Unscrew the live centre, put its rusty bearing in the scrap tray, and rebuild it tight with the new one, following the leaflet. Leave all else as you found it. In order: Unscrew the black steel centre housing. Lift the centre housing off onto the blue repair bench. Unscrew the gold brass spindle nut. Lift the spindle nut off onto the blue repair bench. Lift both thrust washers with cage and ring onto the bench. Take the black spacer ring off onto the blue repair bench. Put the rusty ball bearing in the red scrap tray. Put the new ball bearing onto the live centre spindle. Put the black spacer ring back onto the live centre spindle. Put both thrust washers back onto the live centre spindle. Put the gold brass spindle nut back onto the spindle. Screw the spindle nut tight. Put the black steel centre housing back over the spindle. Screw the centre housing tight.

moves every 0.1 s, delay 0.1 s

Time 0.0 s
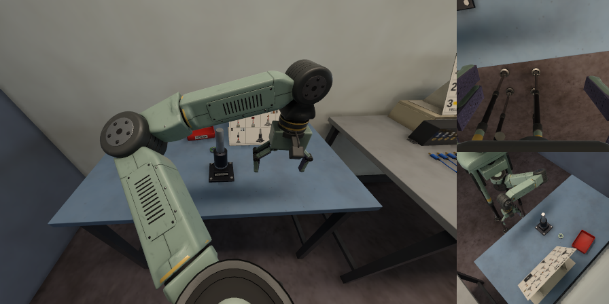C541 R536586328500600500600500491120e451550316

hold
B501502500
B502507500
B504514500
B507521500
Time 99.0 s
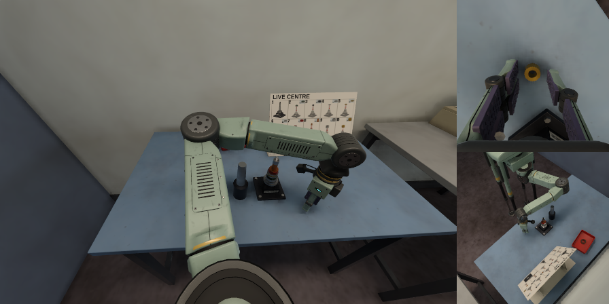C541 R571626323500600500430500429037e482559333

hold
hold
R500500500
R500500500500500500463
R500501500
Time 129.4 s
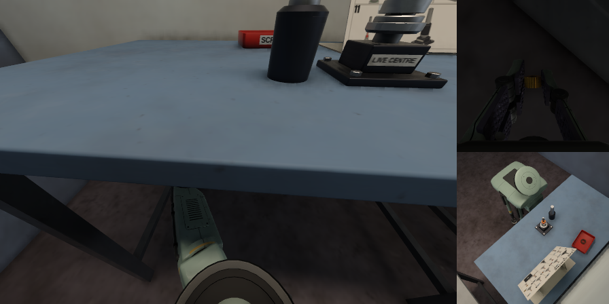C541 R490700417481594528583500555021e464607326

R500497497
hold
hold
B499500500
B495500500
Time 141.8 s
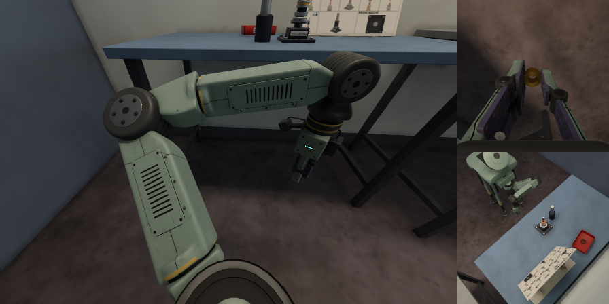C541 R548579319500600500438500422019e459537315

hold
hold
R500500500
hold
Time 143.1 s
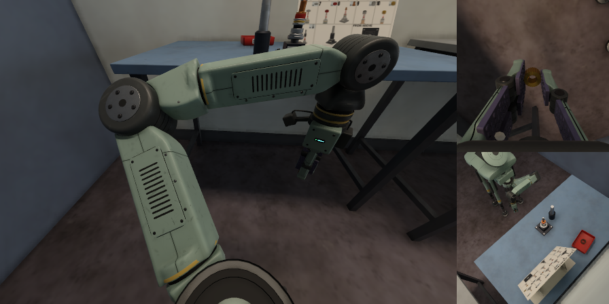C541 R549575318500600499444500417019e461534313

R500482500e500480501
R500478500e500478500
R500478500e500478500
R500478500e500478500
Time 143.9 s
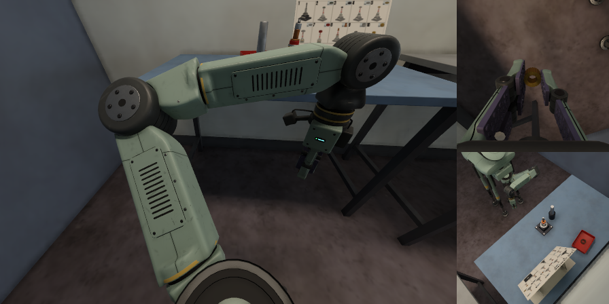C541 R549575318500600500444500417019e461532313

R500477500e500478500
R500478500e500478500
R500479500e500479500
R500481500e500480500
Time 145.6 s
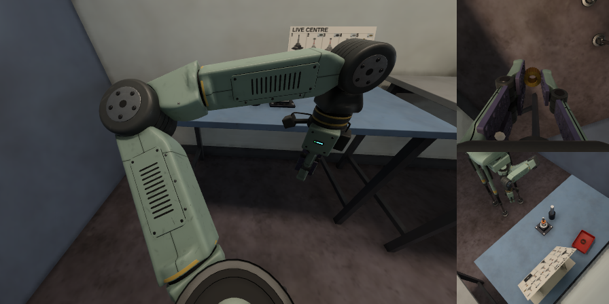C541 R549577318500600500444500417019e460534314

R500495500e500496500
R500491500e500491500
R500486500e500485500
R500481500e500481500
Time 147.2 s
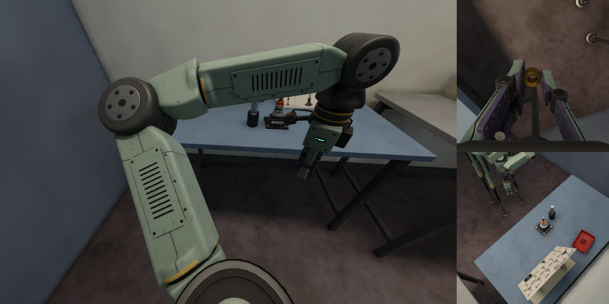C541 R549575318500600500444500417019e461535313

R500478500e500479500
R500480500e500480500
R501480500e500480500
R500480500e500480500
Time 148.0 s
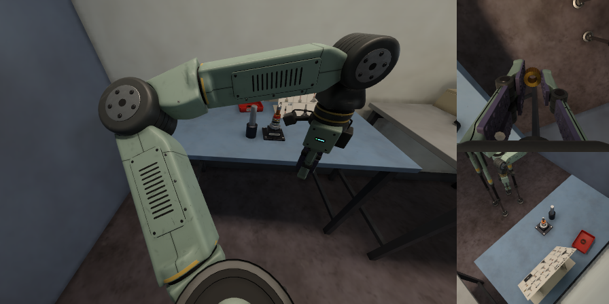C541 R549575318500600500444500417019e461535313

R500479500e500479500
R500481500e500480501
R500485500e499481501
R500490500e499487501
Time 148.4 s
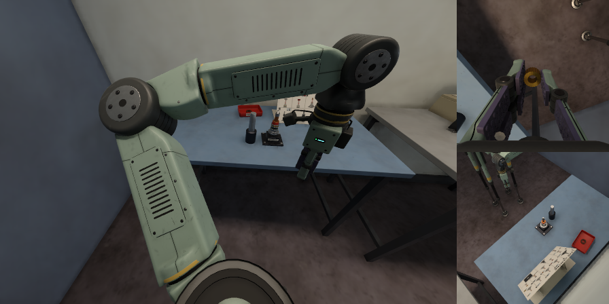C541 R549576318500600500444500417019e461535313

hold
hold
hold
hold
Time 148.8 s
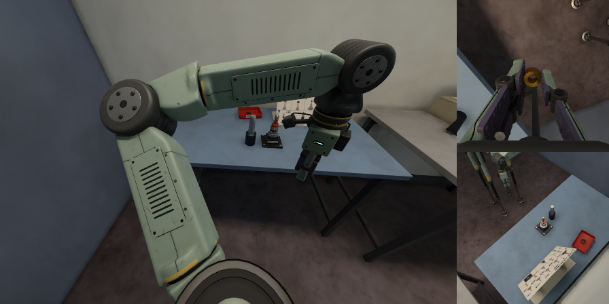C541 R549577318500600500444500417019e460534314

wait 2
B504500500
B513500500
B524500500
B535500500
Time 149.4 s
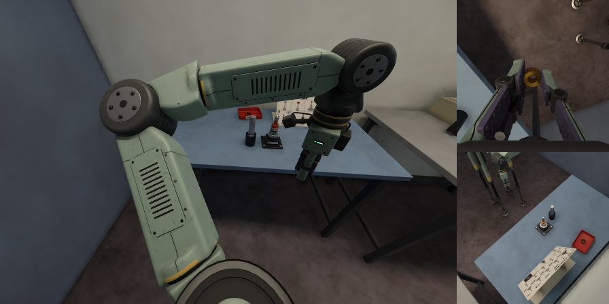C541 R549576318500600500444500417019e461534314

B545500500
B553500501
B559500501
B564500501
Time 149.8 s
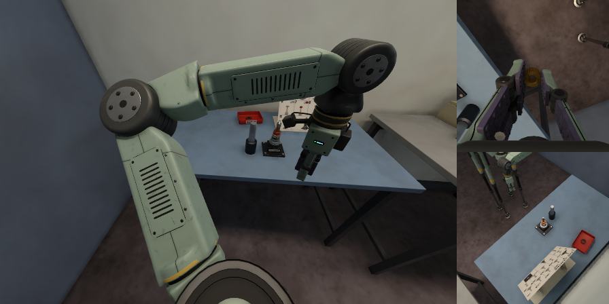C541 R549577318500600500444500417019e461534314

B566500500
B568500500
B568500500
B565500501
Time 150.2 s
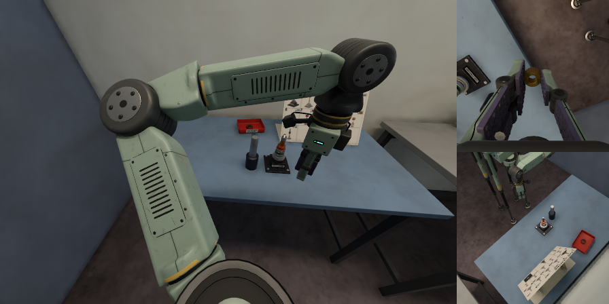C541 R549577318500600500444500417019e461534314

B560500501
B553500500
B546500500
B538500500
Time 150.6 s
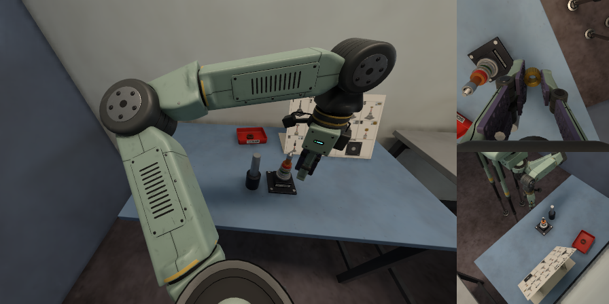C541 R549577318500600499444499417019e461534313

B527500500
R500499498501500500500 B516500500
hold
hold
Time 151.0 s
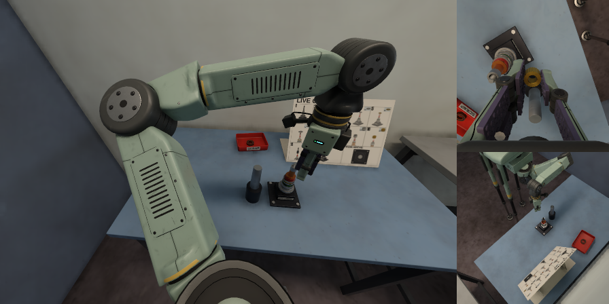C541 R549577318500600499444499417019e461534314

R502501508500497500500 B500500500
R504505520500492500500e506509510
R508509533500487500500e510516516
R509510539500485500500e512511513
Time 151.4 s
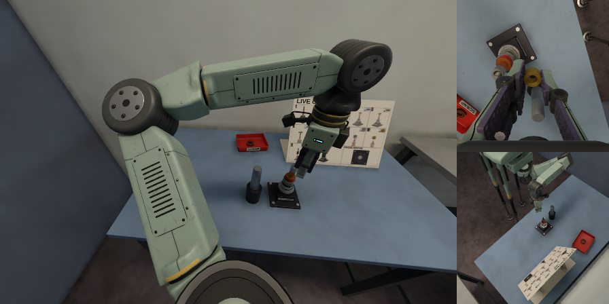C541 R550578322500600500449500414019e462536315

R507509532501487500500e509504507
R505507519501491500500
R502504508501495499500
hold
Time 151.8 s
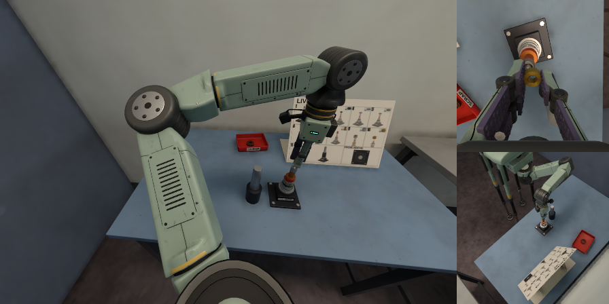C541 R552581334499600499464499407019e466539319

R500500500
hold
hold
R500501500
R500503501
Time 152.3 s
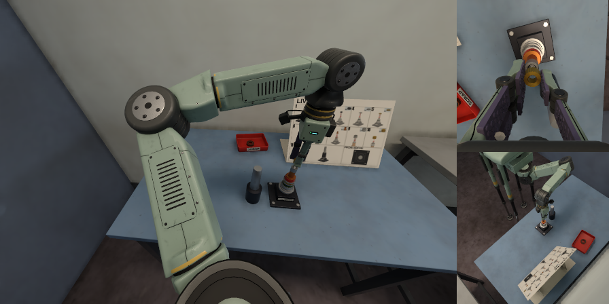C541 R553582335500600500467500406019e466539319

R500504501
R500504500
R500505500
R500505500
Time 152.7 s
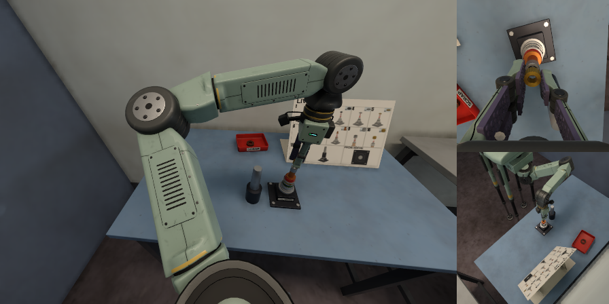C541 R553583335500600500466500406019e465539320

R500505500
R500505500
R500504500
R500503500
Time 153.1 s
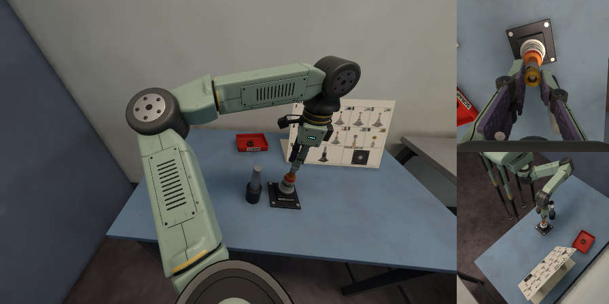C541 R553586335500600500466500406019e465540320

hold
R500500500
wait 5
R500501500500524500500
R500501500500548500500
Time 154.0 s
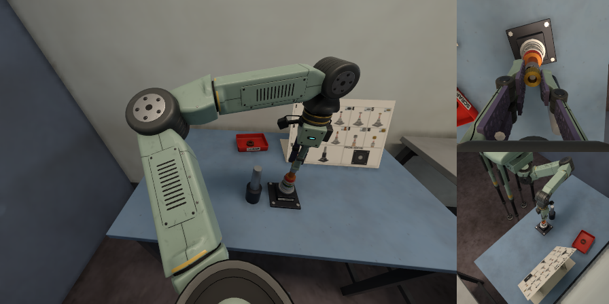C541 R553586335500600500466500406019e465540320

R500501500500558500500
R500501500500558500500
R500501500500559500500e503514507
R500501500500560500500e502507504
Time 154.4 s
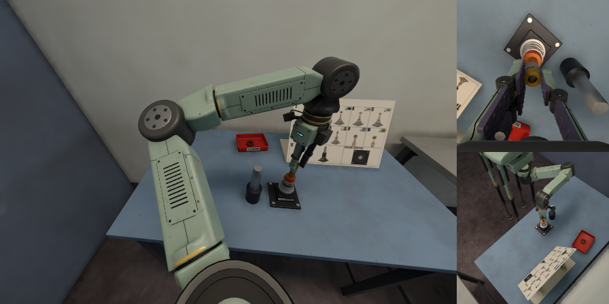C541 R553586335500600500411500455019e466549325

R500501500500559500500e501502501
R500501500500559500500e500500500
R501501500500558500500e501501501
R501501500500559500500e500497499
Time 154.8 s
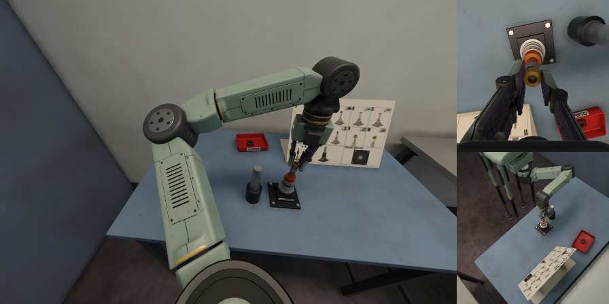C541 R553586335500600500404500528019e467550325

R501501500500558500500e500501500
R501501500500558500500e500500500
R501501500500558500500e500500500
R501501500500558500500e500502501
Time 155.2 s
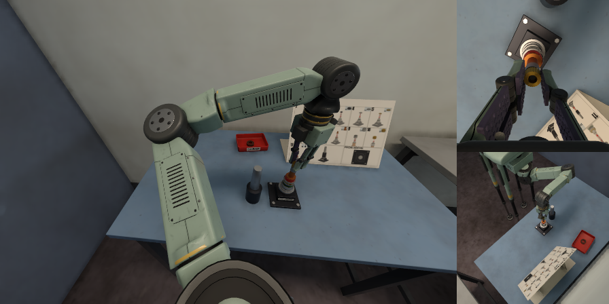C541 R553586335500600500470500595019e467550325

R501501500500559500500e500500500
R501501500500558500500e500502501
R501501500500559500500e500498499
R501501500500558500500e500500500
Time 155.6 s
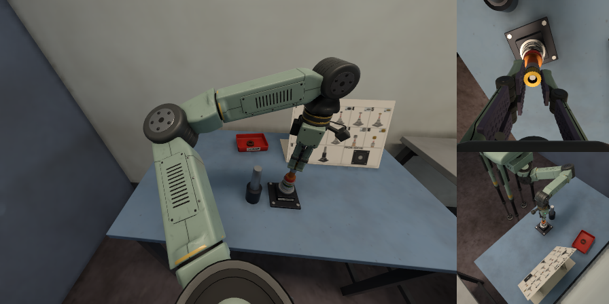C541 R553586335500600500543500590019e467551326

R501501500500558500500e500500500
R501501500500559500500e499498499
R501501499500558500500e500502501
R501501499500559500500e500499500
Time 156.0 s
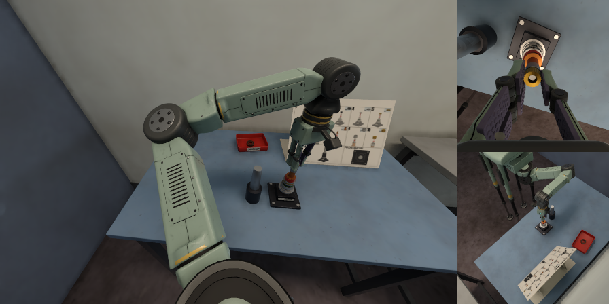C541 R553586335500600500599500516019e467550325

R500501499500559500500e500501500
R500501500500557500500e501500500
R500501500500557500500e502507503
R500501500500555500511
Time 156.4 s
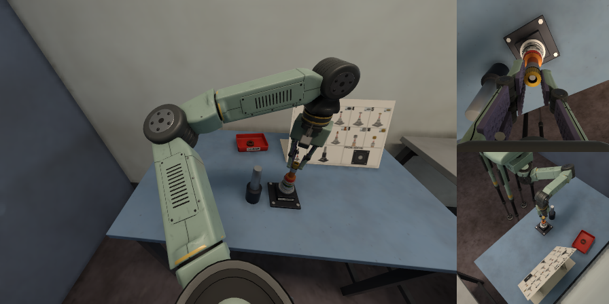C541 R553586335500600500577500436019e467551326

R500501500500535500500
hold
hold
hold
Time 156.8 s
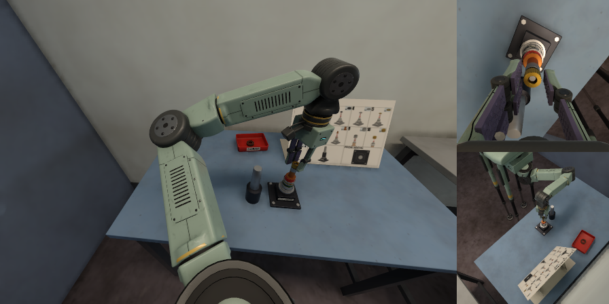C541 R553586335500600500534500406028e468555327

hold
R500500500500475500500
R501500500500450500500
R500500500500441500500e495473487
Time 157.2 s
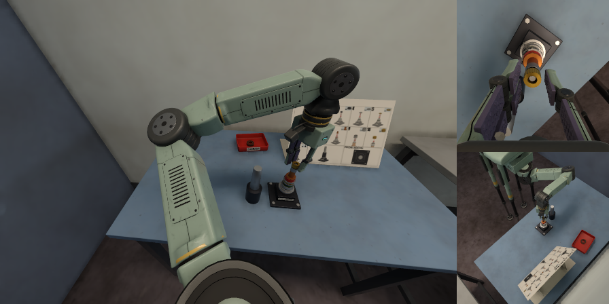C541 R553586335500600500556500417031e468554327

R500499500500440500500
R500499500500440500500
R500500500500439500500e498487493
R500500501500439499500e499501500
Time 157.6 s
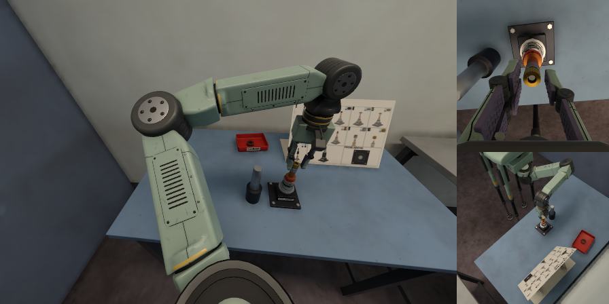C541 R553586335499600500598501480031e466542321

R500500501500439499500e499503501
R500500500500439500500e500500500
R500500500500440500500e500500500
R500500500500440500500e499499499
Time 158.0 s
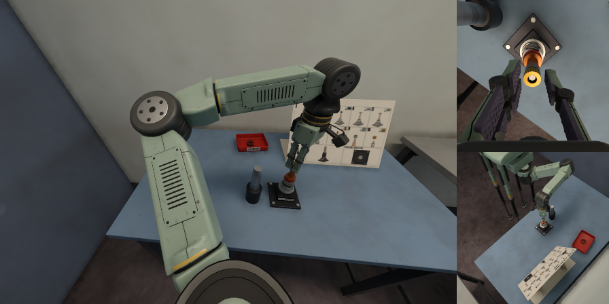C541 R553586335500600500576500565031e466542321

R499500500500439500500e499500500
R499500500500439500500e500503502
R500500500500440500500e499498499
R500500500500439500500e500499499
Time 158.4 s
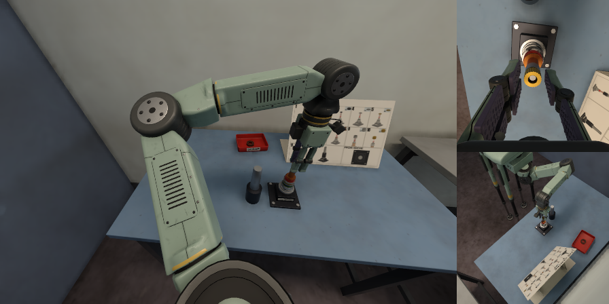C541 R553586335500600500487500599031e465542321

R500500500500439500500e500501500
R500500500500440500500e500500500
R500500500500439500500e499500500
R500500499500441500500e500499500
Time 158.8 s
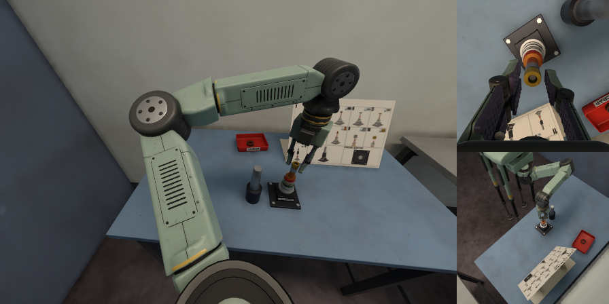C541 R553586335500600500414500551031e465542321

R500500499500440500500e500498499
R500500500500440500500e500501500
R500500500500445500469e501502501
R500500500500464500500e501501501
